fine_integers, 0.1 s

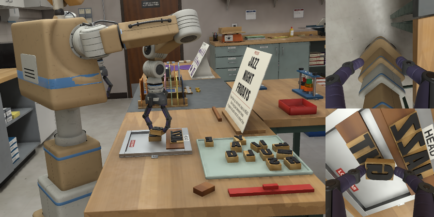R 273 -237 59, 0 1 -100, 39 -92 0, 45, tips 0 -31 146, 0 31 146. L 299 299 117, 0 1 -100, 71 -70 0, 56, tips 0 37 146, 0 -36 147. Base. Camera -464 -1304 467, 57 79 -25, 80 -59 -6
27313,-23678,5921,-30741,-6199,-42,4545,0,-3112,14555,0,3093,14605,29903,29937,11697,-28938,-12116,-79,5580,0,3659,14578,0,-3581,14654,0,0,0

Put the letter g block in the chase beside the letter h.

27402,-23577,5922,-30744,-6185,-39,3073,0,-1935,14265,0,1472,14248,29994,30059,11625,-28938,-12115,-81,5599,0,3647,14623,0,-3616,14659,-772,-777,259
